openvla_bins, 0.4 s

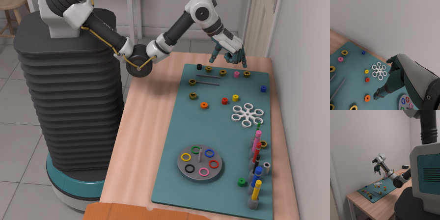R 222 -167 1287, 0 72 69, 97 18 -19, 72, tips 15 -12 123, 15 105 124, 6 44 80, -10 40 71, -21 38 71. Base. Camera 970, 0 -72 -69

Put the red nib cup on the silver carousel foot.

127 134 134 128 128 128 146 128 137 129 127 115 128 128 128 125 128 128 127 128 128 125 128 128 128
